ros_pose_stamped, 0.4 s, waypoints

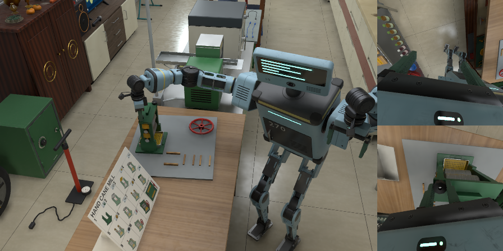R 489 -657 260, 0 0 -100, -61 -79 0, 29. L 348 333 494, 0 0 -100, 0 -100 0, 110. Base. Camera 1457 558 1390, -58 -53 -62, -65 76 -3
right_pose: {position: {x: 0.4886, y: -0.6575, z: 0.2604}, orientation: {x: -0.946, y: 0.324, z: 0.001, w: 0.001}}
right_gripper: {position: 0.0288}
left_pose: {position: {x: 0.3476, y: 0.3335, z: 0.4937}, orientation: {x: 1.000, y: 0.000, z: 0.001, w: 0.000}}
left_gripper: {position: 0.1100}
base: {forward: 0.0000, left: 0.0000, turn_left: 0.000}

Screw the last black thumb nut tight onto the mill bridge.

right_pose: {position: {x: 0.4886, y: -0.6577, z: 0.2605}, orientation: {x: -0.889, y: 0.457, z: 0.001, w: 0.001}}
right_gripper: {position: 0.0227}
base: {forward: 0.0001, left: 0.0000, turn_left: 0.000}
